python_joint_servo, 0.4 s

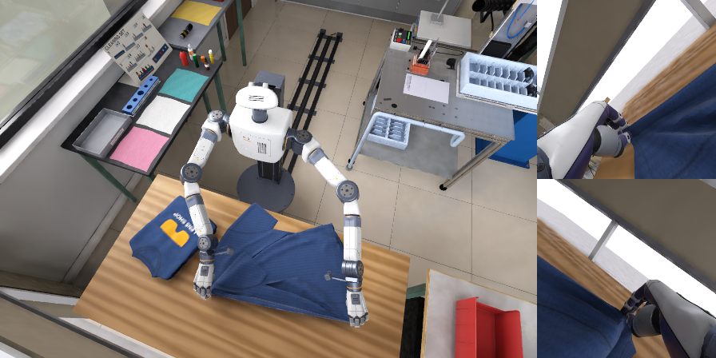R joints 92 3 -110 44 41 -26 75, 844 27 48, 49 16 -86, 84 17 51, 0, tips 8 53 118, 18 57 125, 3 63 127, -12 54 122, -28 55 109. L joints 95 54 -117 44 67 -11 34, 762 639 48, 44 29 -85, -85 -17 -50, 0, tips 15 -51 120, 18 -61 126, 4 -56 124, -12 -52 122, -28 -54 109. Torso joints 523. Base. Camera 886 319 1333, -45 -15 -88, -30 95 -1
right.servo_j([1.599, 0.044, -1.920, 0.769, 0.723, -0.450, 1.312])
right.gripper.move(0.000)
right.move_thumb(0.008, 0.053, 0.118)
right.move_index(0.018, 0.057, 0.125)
right.move_middle(0.003, 0.063, 0.127)
right.move_ring(-0.012, 0.054, 0.122)
right.move_little(-0.028, 0.055, 0.109)
left.servo_j([1.655, 0.950, -2.037, 0.775, 1.172, -0.198, 0.585])
left.gripper.move(0.000)
left.move_thumb(0.015, -0.051, 0.120)
left.move_index(0.018, -0.061, 0.126)
left.move_middle(0.004, -0.056, 0.124)
left.move_ring(-0.012, -0.052, 0.122)
left.move_little(-0.028, -0.054, 0.109)
torso.move(0.523)
base.move(0.000, 0.000, 0.000)

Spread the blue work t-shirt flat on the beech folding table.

right.servo_j([1.537, -0.031, -1.919, 0.561, 0.731, -0.314, 1.259])
right.move_thumb(0.020, 0.076, 0.104)
right.move_index(0.020, 0.037, 0.116)
right.move_middle(0.005, 0.047, 0.120)
right.move_ring(-0.012, 0.053, 0.122)
left.servo_j([1.560, 0.841, -1.986, 0.593, 1.108, -0.132, 0.661])
left.move_thumb(0.020, -0.075, 0.104)
left.move_index(0.020, -0.035, 0.115)
left.move_middle(0.005, -0.047, 0.120)
